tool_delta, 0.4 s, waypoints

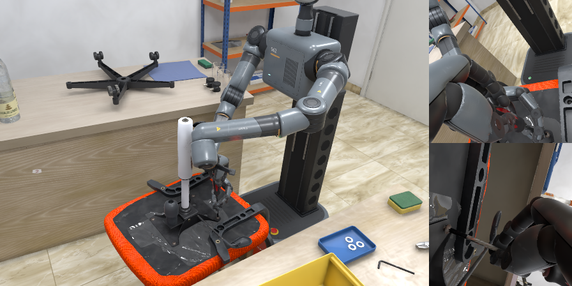R 33 888 964, -32 51 -80, 93 0 -37, 0, tips 17 44 123, 24 53 125, 6 46 124, -13 54 120. L 39 760 950, 0 100 10, -35 9 -93, 13, tips 21 -35 121, 25 -61 123, 6 -69 123, -14 -42 56. Camera 1584, 2 54 84, 100 -3 0

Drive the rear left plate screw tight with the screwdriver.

R500503499500500500500t501514495i499488495m500497498r500500500 L499500499499501508505t501504500i500497500m500498500r500500501
